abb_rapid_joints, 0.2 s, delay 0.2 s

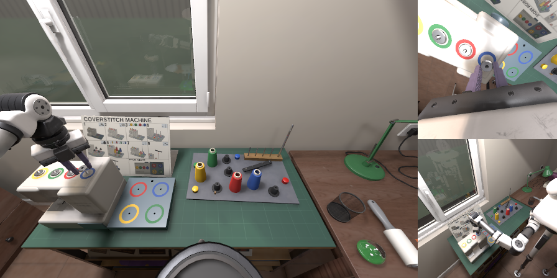R joints -100 100 79 93 79 100 143, 560 418 257, 1 -1 -100, 67 -74 1, 26. Torso joints 621. Base. Head 0 42. Camera 254 0 659, 74 0 -67, 0 -100 0
MoveAbsJ [-100.4,100.0,78.9,93.5,78.8,100.0,142.7], vmax, fine, tool0;
g_MoveTo 26.0;
Set_torso [620.6];
Set_base [0.0,0.0,0.0];
Set_head [0.0,41.9];

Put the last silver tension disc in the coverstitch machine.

MoveAbsJ [-100.8,98.4,80.4,94.7,80.3,98.5,142.4], vmax, fine, tool0;
g_MoveTo 21.2;
Set_base [-0.2,-0.2,0.0];
